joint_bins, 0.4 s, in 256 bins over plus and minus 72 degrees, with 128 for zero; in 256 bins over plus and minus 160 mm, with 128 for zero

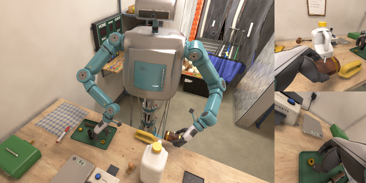R joints 49 35 -91 95 19 -86 119, 427 -228 969, 0 0 -100, 70 -71 0, 44, tips 15 18 124, 21 76 125, 4 77 125. L joints -12 41 -7 106 78 -45 3, 353 224 1042, -11 -66 -75, -99 16 0, 49, tips 15 -14 125, 21 -78 125, 4 -78 125. Torso joints 550. Base. Camera 910 142 1829, -74 -20 -64, -27 96 1

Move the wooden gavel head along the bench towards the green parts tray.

128 128 128 128 128 128 128 116 128 128 128 128 128 128 128 128 128 125 113 121 156 82 119 170 92 128 128 128 128 128 128 128 128 128 128 128 128 128
